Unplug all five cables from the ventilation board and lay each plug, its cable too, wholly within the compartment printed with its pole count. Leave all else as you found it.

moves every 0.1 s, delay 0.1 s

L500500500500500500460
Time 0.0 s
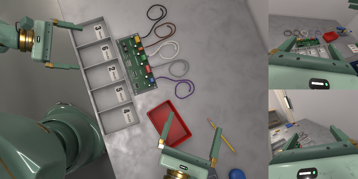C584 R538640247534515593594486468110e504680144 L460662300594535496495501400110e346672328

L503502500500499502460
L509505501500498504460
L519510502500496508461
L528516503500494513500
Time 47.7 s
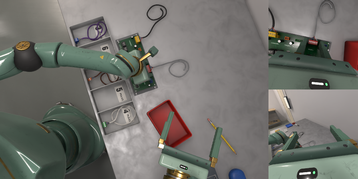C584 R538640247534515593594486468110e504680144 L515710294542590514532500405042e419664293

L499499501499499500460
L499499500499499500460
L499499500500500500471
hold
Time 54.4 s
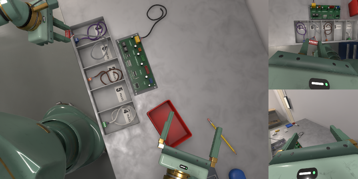C584 R538640247534515593594486468110e505680144 L447670313544590503507500400029e362655333

hold
L499506500
L499515500
L498526499e496524494
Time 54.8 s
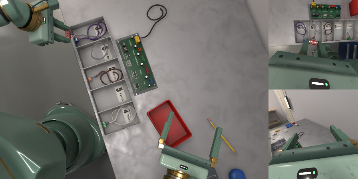C584 R538640247534515593594486468110e505680144 L447672313544590503507500400029e362656333

L497535496499499501500
L496536492499497504500
L496534488500495507500
L497531484499494509500
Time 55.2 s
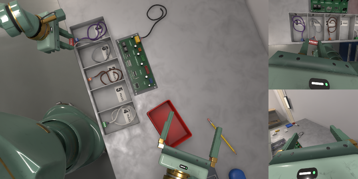C584 R538640247534515593594486468110e505680144 L446687311540592504510499401029e360665331

L500529481498494510500
L504526479498494511500
L507522481498494512500
L509515491497493514500
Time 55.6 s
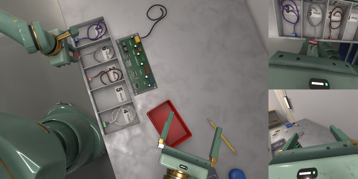C584 R538640247534515593594486468110e505680144 L447698304527596505519500402029e368667329

L510510502495492515500
L510509508496493513500
L508511508497494510500
L505515505498496506500
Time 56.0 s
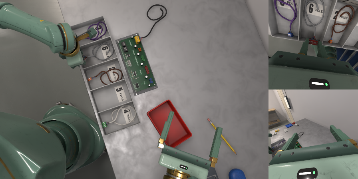C584 R538640247534515593594486468110e505680144 L451704303505600501529500404029e380662327

L502518502
L500517500
L499513500
L499507500
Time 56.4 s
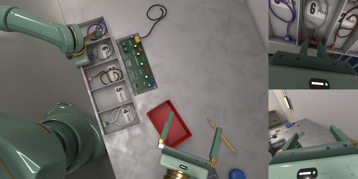C584 R538640247534515593594486468110e505680144 L452712305500600499533499406029e383666325

L500503500
hold
hold
L500500500500500500513
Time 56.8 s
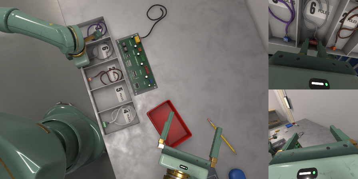C584 R538640247534515593594486468110e505680144 L452713305500600500533500406029e382667325

hold
hold
hold
L499498499
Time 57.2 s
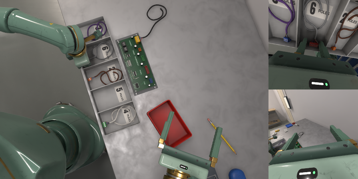C584 R538640247534515593594486468110e505680144 L452713305500600499533499406042e382667325

L500493500e501499500
L500486500
L500477500
L501470500500500500495
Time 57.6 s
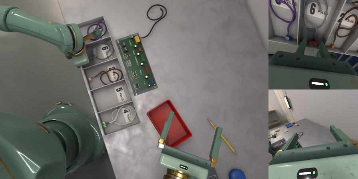C584 R538640247534515593594486468110e505680144 L452709305500600499533499406042e383666325

L505468502
L513471505501500498500
L528480511502500494500
L541490517504500491500
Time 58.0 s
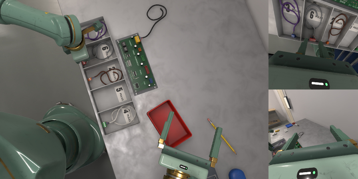C584 R538640247534515593594486468110e505680144 L457696306503600501533500406037e386656327

L547497519504500489500
L550500519504500488500
L551500520505500488500
L551501520505500488500
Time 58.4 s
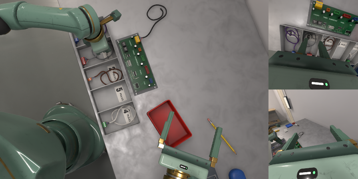C584 R538640247534515593594486468110e505680144 L475695313516599505533499405037e396659321

L549502519505500487500
L546504518505500487500
L536511515504500491500
L525518510
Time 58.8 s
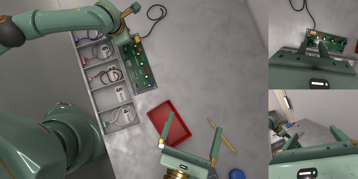C584 R538640247534515593594486468110e505680144 L498696322533594510532499405037e408659311

L515518506502499497500
L507514503
L502508501501500499500
L501503500
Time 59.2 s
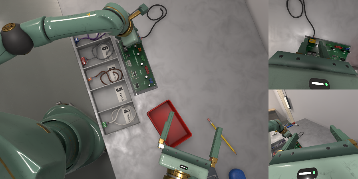C584 R538640247534515593594486468110e505680144 L504703324535593512533500406037e413659305

hold
hold
hold
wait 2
L499504500
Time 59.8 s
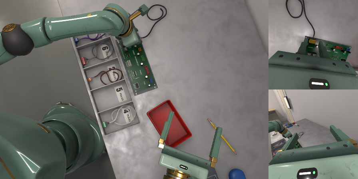C584 R538640247534515593594486468110e505680144 L505703324536593512532500405037e413659305

L499509500
L499512501
L499512500
L500511500
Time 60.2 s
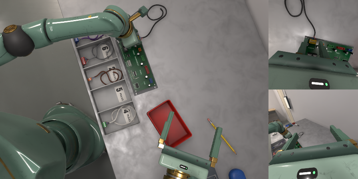C584 R538640247534515593594486468110e505680144 L504707324535593512532500405037e413661304

L500509500
hold
L499501499
L499499500500500500463
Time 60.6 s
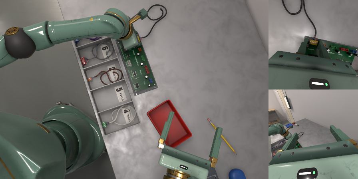C584 R538640247534515593594486468110e505680144 L504711324535593512532500405037e413662304

hold
L500499500
hold
hold
